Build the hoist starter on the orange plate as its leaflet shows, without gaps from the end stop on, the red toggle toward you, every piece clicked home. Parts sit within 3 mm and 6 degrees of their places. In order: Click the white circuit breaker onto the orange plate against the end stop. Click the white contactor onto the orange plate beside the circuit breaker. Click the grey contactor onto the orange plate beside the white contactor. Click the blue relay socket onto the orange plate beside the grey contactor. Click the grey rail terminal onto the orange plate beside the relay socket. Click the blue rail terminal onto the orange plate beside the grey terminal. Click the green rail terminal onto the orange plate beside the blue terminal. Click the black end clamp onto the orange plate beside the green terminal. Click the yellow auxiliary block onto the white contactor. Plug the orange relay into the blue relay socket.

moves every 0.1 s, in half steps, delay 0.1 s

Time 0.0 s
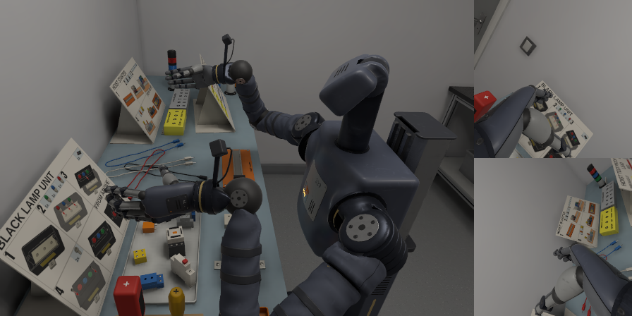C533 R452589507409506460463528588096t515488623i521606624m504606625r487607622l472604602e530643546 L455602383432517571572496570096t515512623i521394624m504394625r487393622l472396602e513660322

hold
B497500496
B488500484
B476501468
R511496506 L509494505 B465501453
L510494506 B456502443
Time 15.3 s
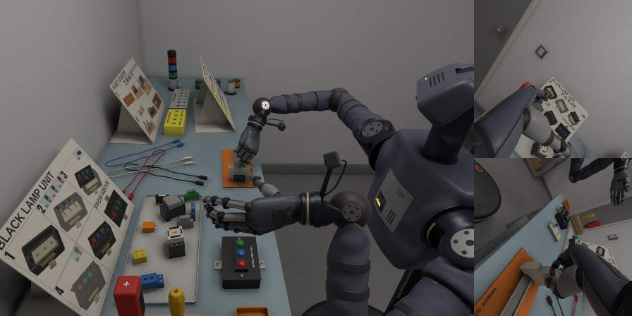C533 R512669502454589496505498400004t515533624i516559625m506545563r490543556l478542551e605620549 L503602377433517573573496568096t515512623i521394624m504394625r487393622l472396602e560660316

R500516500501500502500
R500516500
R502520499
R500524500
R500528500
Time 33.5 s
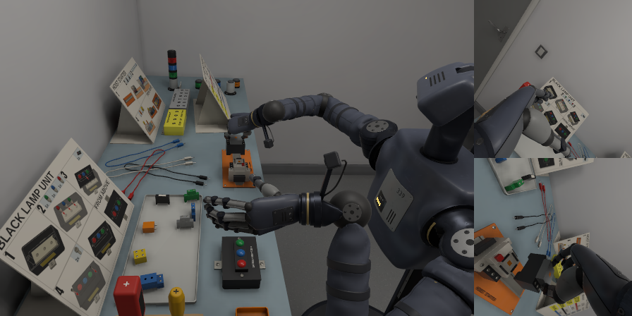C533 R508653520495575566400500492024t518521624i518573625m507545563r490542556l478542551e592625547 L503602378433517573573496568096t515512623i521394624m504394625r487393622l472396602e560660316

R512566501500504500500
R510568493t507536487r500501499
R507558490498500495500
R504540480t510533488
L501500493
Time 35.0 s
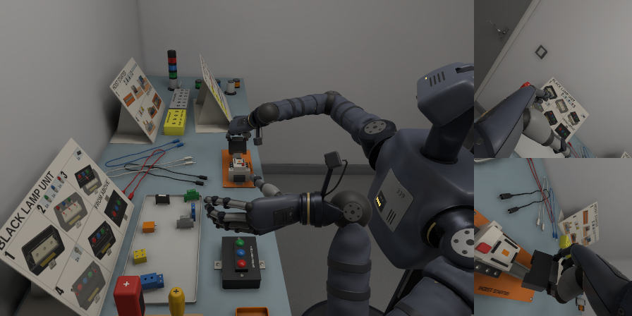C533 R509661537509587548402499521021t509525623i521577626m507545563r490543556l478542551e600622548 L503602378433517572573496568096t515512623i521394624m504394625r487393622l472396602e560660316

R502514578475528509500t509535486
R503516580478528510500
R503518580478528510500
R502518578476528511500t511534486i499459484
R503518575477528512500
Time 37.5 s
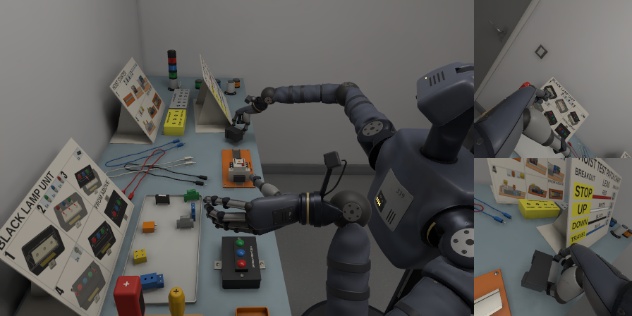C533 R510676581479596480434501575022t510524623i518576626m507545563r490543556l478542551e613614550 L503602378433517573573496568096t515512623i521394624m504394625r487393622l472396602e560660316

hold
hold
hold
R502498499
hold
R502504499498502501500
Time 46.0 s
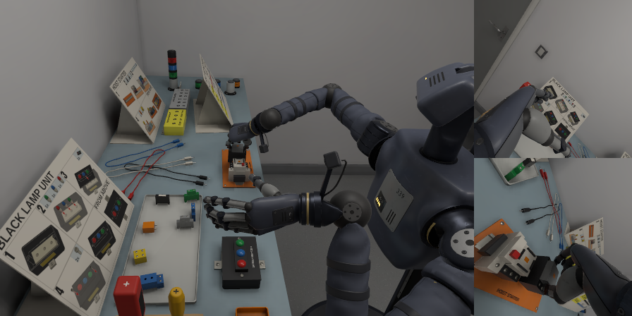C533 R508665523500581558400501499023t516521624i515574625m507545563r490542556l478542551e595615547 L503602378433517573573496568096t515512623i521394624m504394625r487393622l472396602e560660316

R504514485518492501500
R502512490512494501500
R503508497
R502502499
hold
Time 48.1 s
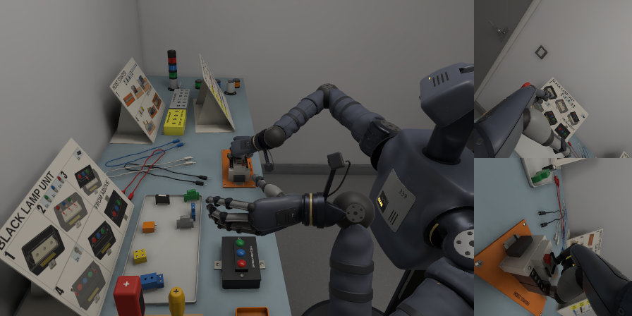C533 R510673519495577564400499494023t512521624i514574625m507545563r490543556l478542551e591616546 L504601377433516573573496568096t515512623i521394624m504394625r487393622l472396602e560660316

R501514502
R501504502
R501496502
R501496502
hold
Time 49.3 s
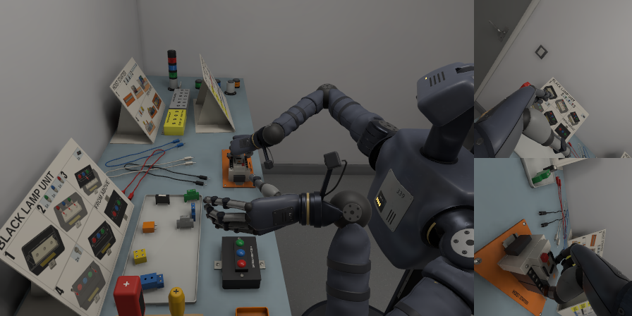C533 R510672519497578563400502493027t515518624i515576625m507545563r490543556l478542551e592616547 L503602377433517573573496568096t515512623i521394624m504394625r487393622l472396602e560660316

R493468484496500500500t500491499i500507500m500499503r500499502l500499501
R481462462490498498500t500483499i500515500m500500506r500500504l501497503
R469460440484498498500t500480499i500520500m500500506r500499504l500499504e455472483
R461466423479498498500t500487500i500512500m500500506r500497504l500499503e443468475
R455474415477496497500t500496501m500499505r500498504l501499505e439470470
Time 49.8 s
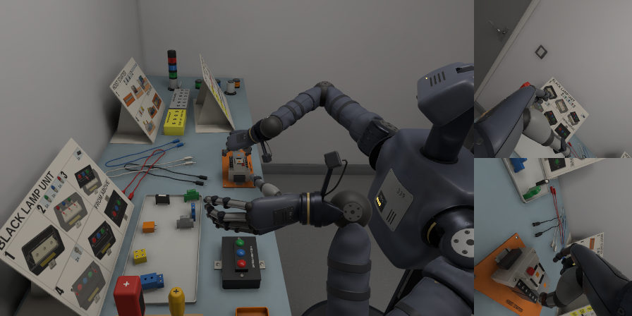C533 R504663509497583555400502491057t515498624i515596625m507544569r490542560l478540554e583610543 L503602377433517573573496568096t515512623i521394624m504394625r487393622l472396602e560660316

R456482410475496498500r500498503e440476468
R457490410475496498500m500500502r500500502l501500504e440480463 L501500502
R457496410475494498500r500500502l500500502
R457500410475494498500
R457502410477496497500r500500502
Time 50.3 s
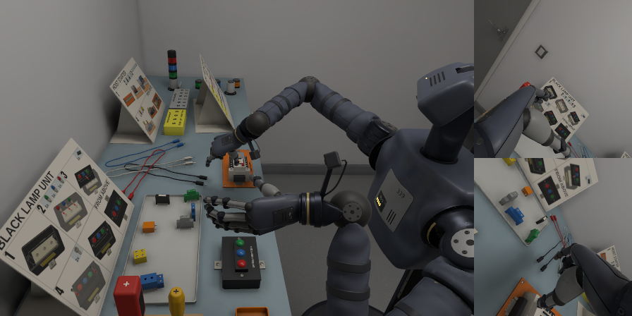C533 R493660486497593536401502487058t515497625i515597625m507544574r490540565l479539559e569606535 L503602378433517573573496568096t515512623i521394624m504394625r487393622l472396602e560660316

R459504409477496497500
R458508407477496497500e451498454
R459510409477496497500e451500450
R459510409477496497500e452508447
R459512409477496497500e457512449
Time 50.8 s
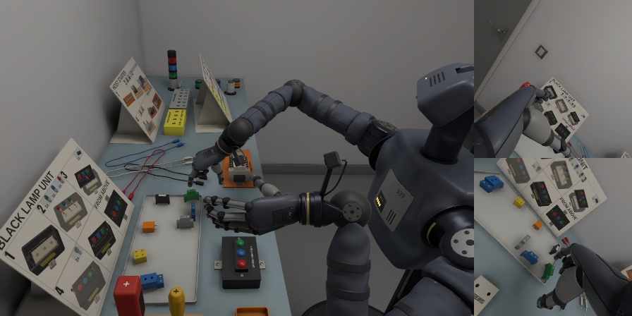C533 R480662457500599513402502482058t515497625i515597625m507544574r490540566l479539560e551606519 L503602378433517572573496568096t515512623i521394624m504394625r487393622l472396602e560660316

R459514409479496496500
R461514408479496496500
R461514408477496497500
R462516410477496497500
R464516409477498497500e469526435
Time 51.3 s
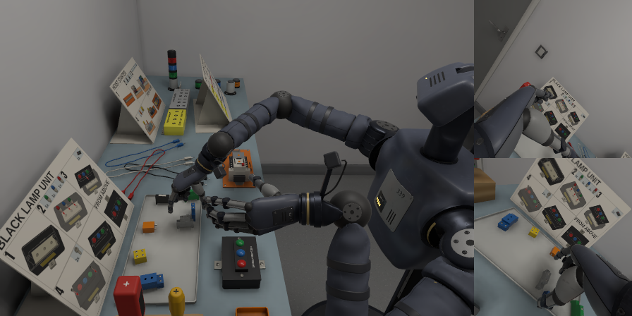C533 R469666430504600491402502478058t515497625i515597625m507544574r490540566l479539560e540613502 L503602377433517572573496568096t515512623i521394624m504394625r487393622l472396602e560660316

R464516409477498497500e472528432
R464516409475496498500e476532432
R464518409475498498500e482532429
R466518410476498495500
R468516414476496495500
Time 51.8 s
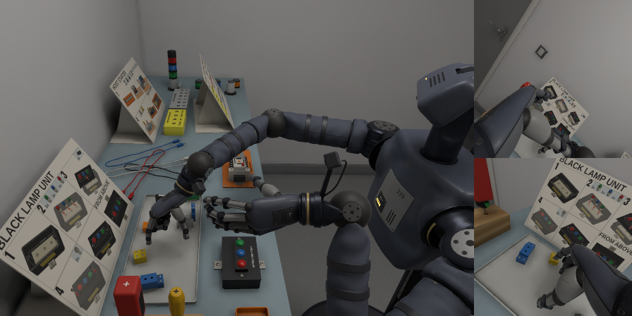C533 R459671403509595469403501475058t515497625i515597625m507544574r490540566l479539560e533621481 L503602378433517572573496568096t515512623i521394624m504394625r487393622l472396602e560660316

R473516425479498498500
R478514440484498498500
R483512457488498499500
R490512472491500500500
R496506486
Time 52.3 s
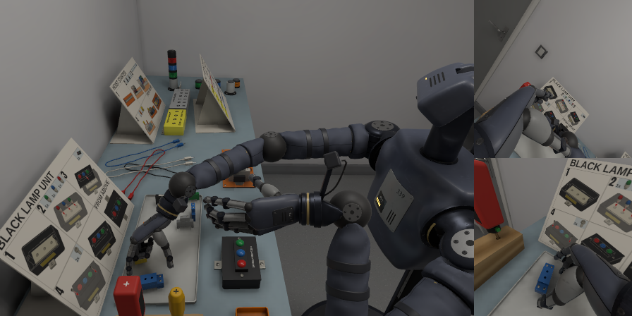C533 R453675385513588455404500473058t515497625i515597625m507544574r490540566l479539560e533629464 L503602377433517572573496568096t515512623i521394624m504394625r487393622l472396602e560660316

hold
hold
hold
R500516500
R500532500498500501500
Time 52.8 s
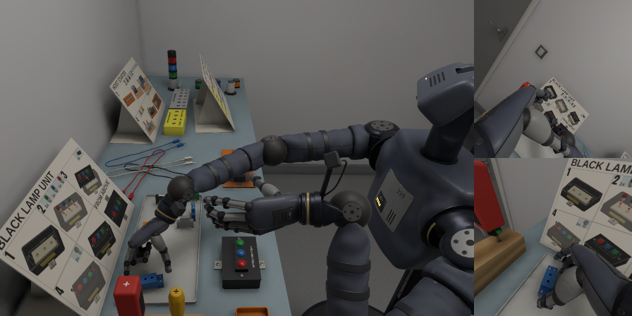C533 R452675384513588454404500473058t515497625i515597625m507544574r490540566l479539560e533630463 L503602378433517573573496568096t515512623i521394624m504394625r487393622l472396602e560660316

R500534500
R500526500
R500512500
R500504500
hold
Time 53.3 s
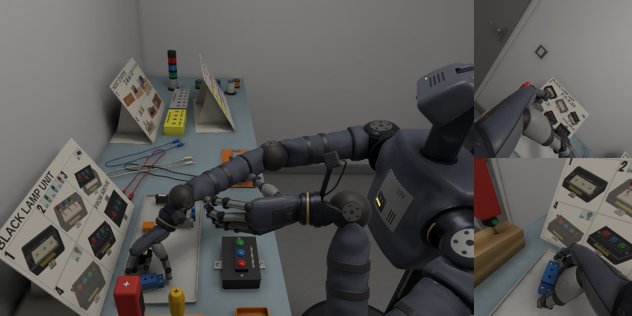C533 R452682384512587453404499473058t515497625i515597625m507544574r490540566l479539560e533634462 L503602377433517573573496568096t515512623i521394624m504394625r487393622l472396602e560660316

hold
R501502502t500503500i500496500
R501504502502500499500i500495500
R501504502t500503500i500495500
Rt500503500i500495500
Rt500503500i500495500
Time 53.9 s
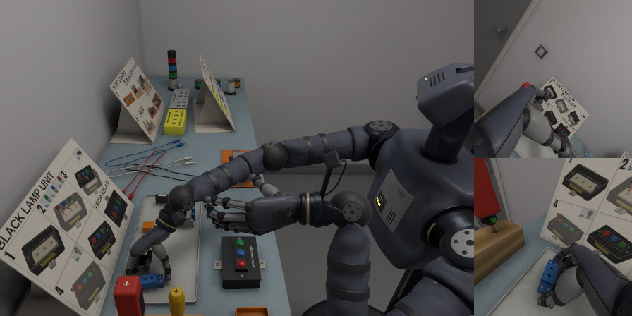C533 R452683384513588454404500473051t515501625i515590625m507544574r490540566l479539560e533634462 L503602377433517573573496568096t515512623i521394624m504394625r487393622l472396602e560660316

Rt500503500i500495500
Rt500503500i500495500
R501496502t500499500i500499500
R501482508t500515500i501485500m500500499r500501498l500501499
R503466521t502531497i503470496m500500497r500500497l501500497
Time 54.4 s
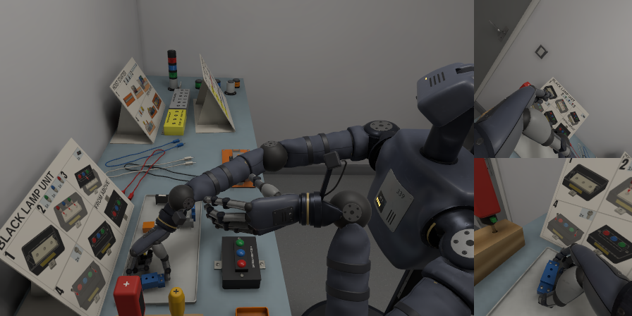C533 R452681385513588454404500473047t515503625i515586625m507544574r490540566l479539559e533633463 L503602377433517573573496568096t515512623i521394624m504394625r487393622l472396602e560660316

R510456546t503542493i504461491r500500497l501500497e497470567
R517454571499502498500i504461491m500500497r500500497l501500497
R521458591t503542492i504459490m500500497r500500497
R525466600t503541492m500500497r500500497l500500498
R527472604m500500497r500500497l500500498e524488603
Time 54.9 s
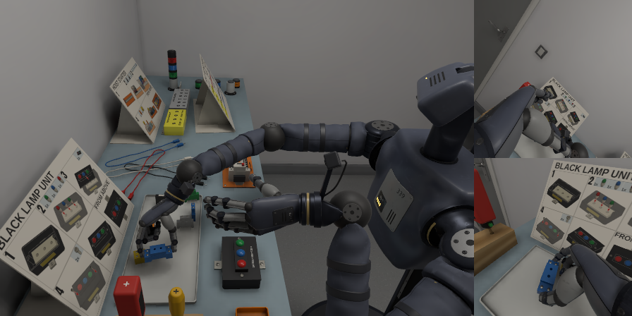C533 R457670405512588453403500474044t515505625i516585626m507544568r490540561l479539555e535627488 L503602378433517573573496568096t515512623i521394624m504394625r487393622l472396602e560660316

R527476604499500498500e533488599
R529478605m500500497r500501497l500501498e537488593
R529480605500500500500
R529482605500502500500m500500497l500501498
R529484605m500501498r499501499
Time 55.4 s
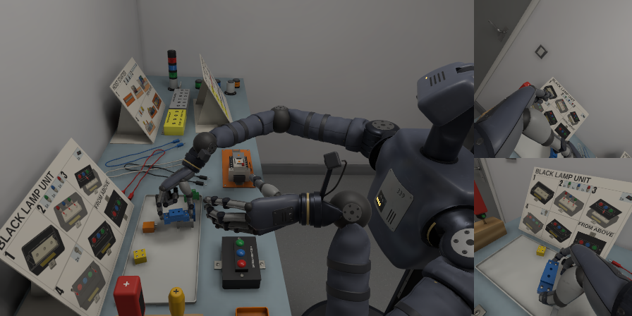C533 R465664434511588453403499476044t515505625i516585626m507544564r491541557l479540552e546624513 L503602378433517573573496568096t515512623i521394624m504394625r487393622l472396602e560660316

R531486604501502497500
R531488604e555492565
R531490604499502498500t504541492r500502499l500501499e561492563
R533488603500504500500
R534490605500504500500
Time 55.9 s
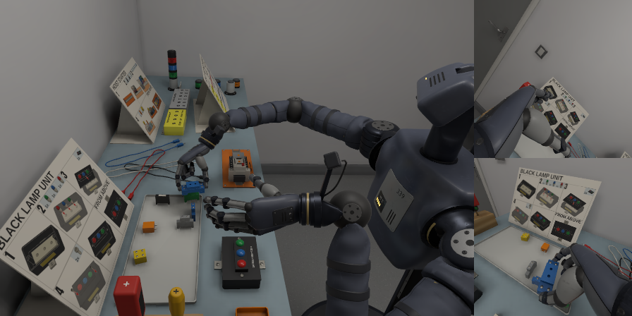C533 R474661463510588453402500479045t515505625i516585626m507545563r490543556l478542551e563623531 L503602378433517573573496568096t515512623i521394624m504394625r487393622l472396602e560660316

R533490603499504498500
R533492603499506498500
R535492603500506500500
R535492603500504500500
R535494603502504499500
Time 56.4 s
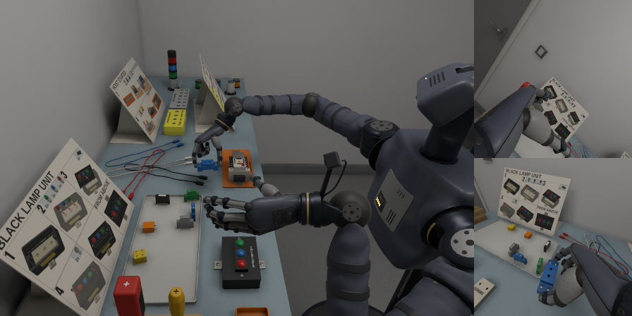C533 R484659492508587452401500484045t515505625i516585626m507545563r490543556l478542551e580623542 L503602378433517573573496568096t515512623i521394624m504394625r487393622l472396602e560660316

R533494603502506499500
R535494603499506498500
R536492605500506500500
R537496602500504500500
R539498597500504500500
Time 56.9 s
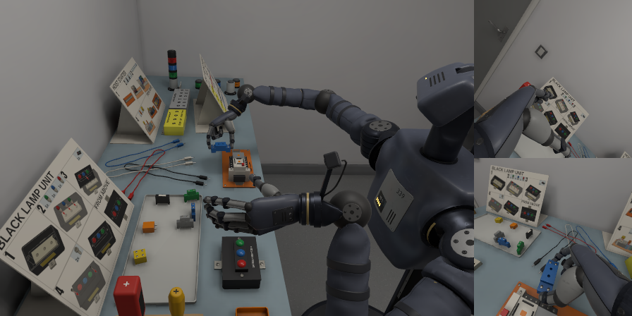C533 R494657521505587452401500489045t516505625i516585626m507545563r490543556l478542551e594621547 L503602378433517573573496568096t515512623i521394624m504394625r487393622l472396602e560660316

R540504589500504500500
R540510570499504498500
R538520546501504497500
R536538517502504499500
R535552491500504500500t505541492
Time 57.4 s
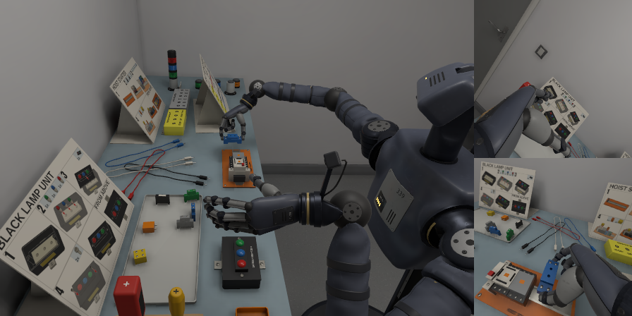C533 R504662537504588452400500493045t516505625i516585626m507545563r490543556l478542551e604619549 L503602378433517573573496568096t515512623i521394624m504394625r487393622l472396602e560660316

R528560479
R516562477
R508552483
R503536492
R501518497
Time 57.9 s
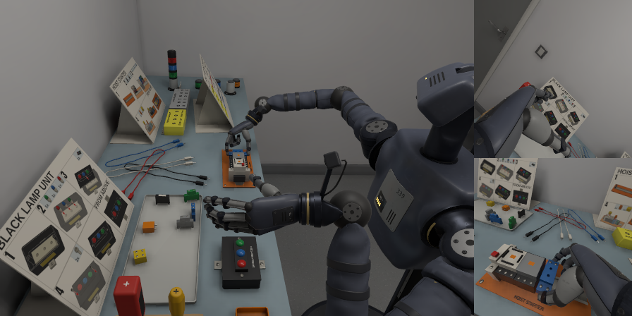C533 R509677533503587451400500494045t518505625i516585626m507545563r490543556l478542551e608619550 L503602378433517573573496568096t515512623i521394624m504394625r487393622l472396602e560660316

hold
hold
R499504498t501541492
R498508496503500501500
R500514496503498501500
R500516496503498501500
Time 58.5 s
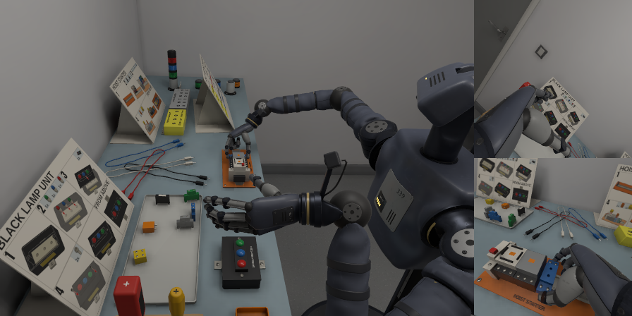C533 R508679532503588452400500494045t517505625i516585626m507545563r490543556l478542551e608619550 L503602378433517573573496568096t515512623i521394624m504394625r487393622l472396602e560660316

R500518496503498501500
R501516497
R499520498
R500524500
R500526500
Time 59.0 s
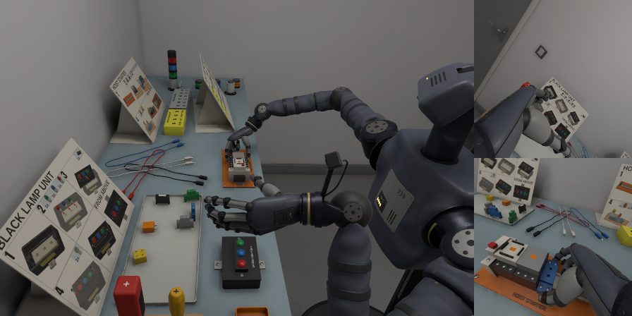C533 R508682532502588453400499493045t517505625i517585626m507545563r490543556l478542551e607620549 L503602377433517573573496568096t515512623i521394624m504394625r487393622l472396602e560660316

R501532497
R501538497 L496502502
R500542496 L495502502
R500542496
R503538497
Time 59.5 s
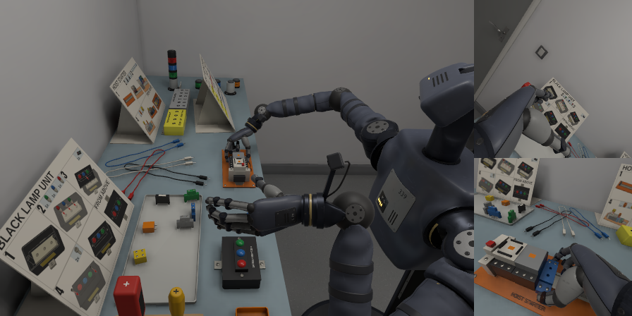C533 R508683532502588453400498493046t519504624i518584625m507545563r490543556l478542551e606620549 L504602377433516573573496568096t515512623i521394624m504394625r487393622l472396602e560660316

R503526497
R503516497
R503504497
R503496497
R504496498
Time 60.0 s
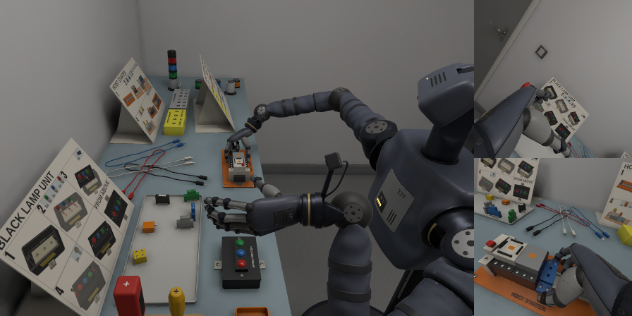C533 R508683532503588453400499493045t518504624i517584625m507545563r490543556l478542551e607620549 L503602377433517573573496568096t515512623i521394624m504394625r487393622l472396602e560660316

R502496499
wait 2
R502500499t502532496i502469494
R500500500t500511500i500489499
R500498500t500499500i500501500
R500492500t500498500i500502500
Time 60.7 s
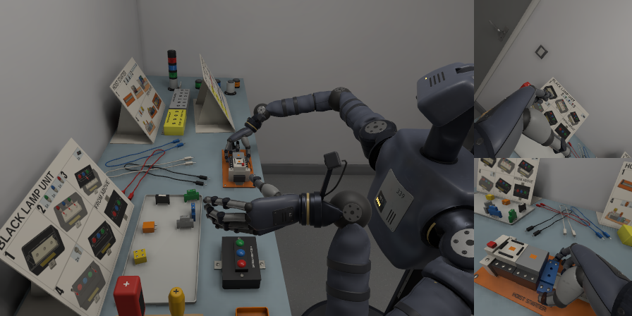C533 R508683531503588454400500493047t516503624i515586625m507545563r490543556l478542551e607620549 L503602377433517573573496568096t515512623i521394624m504394625r487393622l472396602e560660316

R500480500t500497500i500503500
R500464496t501497500i501503500
R498446481t500495500i500507500m500499505r500498504l500499504
R492432467t499498500m500498507r500499504l500499503 L500500500
R483436448500496500500m500499507r500498507l501498505
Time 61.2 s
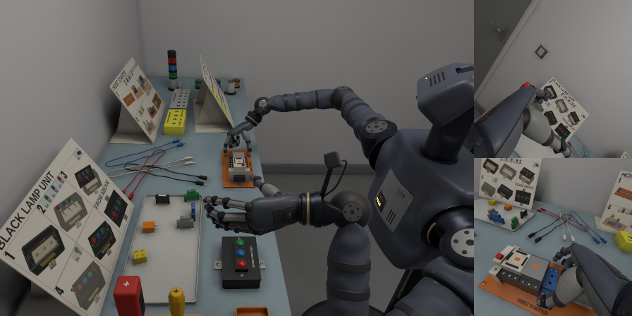C533 R507671528503589454400500493056t516497624i516594625m507543568r490541559l478541553e608618550 L503602378433517573573496568096t515512623i521394624m504394625r487393622l472396602e560660316

R473446431500494500500t499502500m500500506l500500503
R467462416497494499500r500499505l500501503
R463478412497494499500r500500502l500500502
R459492409499494498500r500500502
R458500407500494500500m500500501
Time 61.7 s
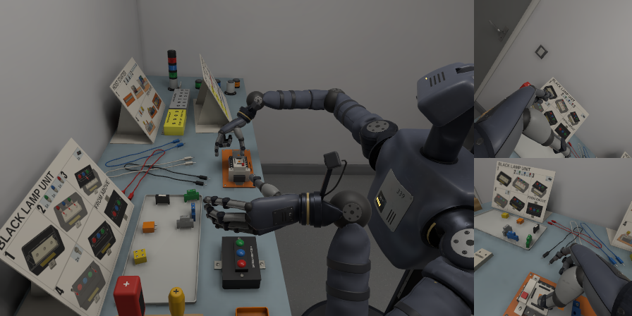C533 R498662505507588453401501487055t515499624i516594625m507543573r490540565l478540558e597622548 L503602378433517573573496568096t515512623i521394624m504394625r487393622l472396602e560660316

R458504407498494501500l501500501e437514482
R458508407
R457508410l500500501
R459512409l500499501
R459512409
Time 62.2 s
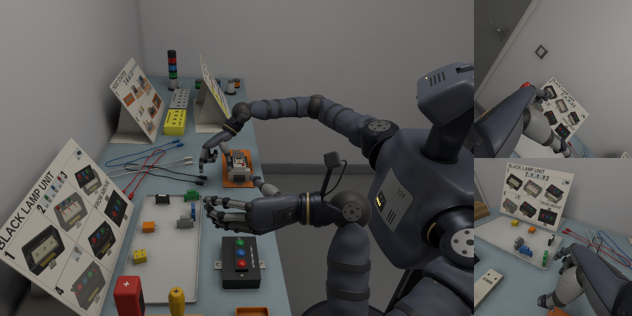C533 R486664480508588453401500484055t515499624i516594625m507543574r490540566l478540559e579627541 L503602378433517573573496568096t515512623i521394624m504394625r487393622l472396602e560660316

R459512409
R459512409e435508457
R459514409
R460514411498502501500
R464514415
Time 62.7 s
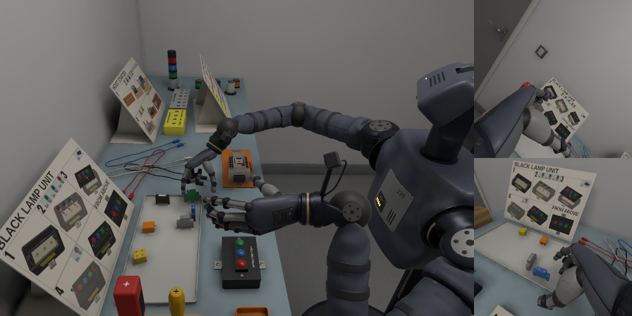C533 R474668454508587452401500485055t515499624i516594625m507543574r490540566l479539559e560630528 L503602377433517572573496568096t515512623i521394624m504394625r487393622l472396602e560660316

R470512428
R474512442
R482512460
R490512474
R496506486
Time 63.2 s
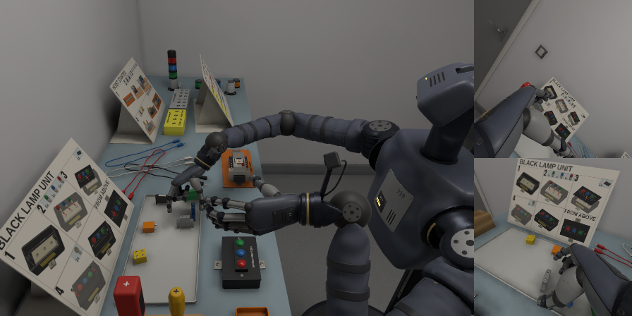C533 R468671440508587452401500485055t515499624i516594625m507543574r490540566l479539559e551633518 L503602377433517573573496568096t515512623i521394624m504394625r487393622l472396602e560660316

R498502496
hold
hold
R501512502t500505500i500495500e501498502
R501526502t500506500
R500532500t500506500i500494500
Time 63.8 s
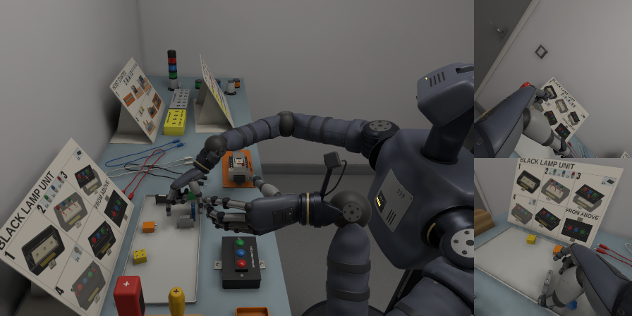C533 R468673439507587452401500485051t515502624i516591625m507543574r490540566l479539559e551633518 L503602377433517573573496568096t515512623i521394624m504394625r487393622l472396602e560660316

R500534500t500505500i500495500
R500528500t501517500i501482500m500500498r500500498l500500498
R500520500t500501500i500499500m499500500r499500500l501500500
Ri499505500r500500501l500500501
R500502500t499492500m500500501r500500501
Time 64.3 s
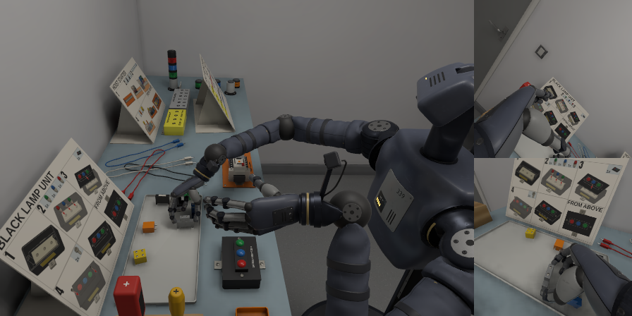C533 R468681439507587452401500485039t515510624i516584626m506543574r490540566l479539559e551636517 L503602377433517573573496568096t515512623i521394624m504394625r487393622l472396602e560660316

Rt499497500
Rt500499500
Rt500505500i500497500
R500502500498496501500i500496500
R500504500i500496500
R500502500500498500500t500504500i500496500
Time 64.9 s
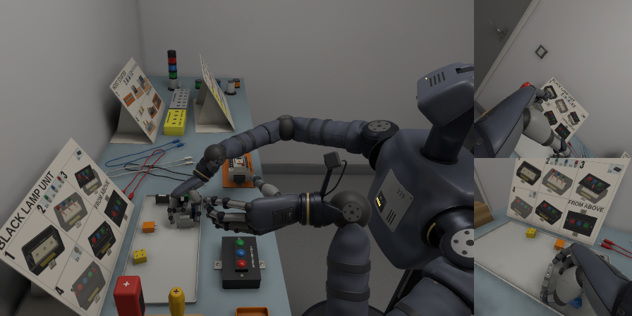C533 R468681439508587451401500483037t515511624i515583626m506543574r490540566l478539560e551637517 L503602377433517573573496568096t515512623i521394624m504394625r487393622l472396602e560660316

Ri500495500
Rt500503500i500495500
Rt500503500i500495500
Rt500499500i500499500
R500498500t501514498i501486498m500500499r500500498l501500499
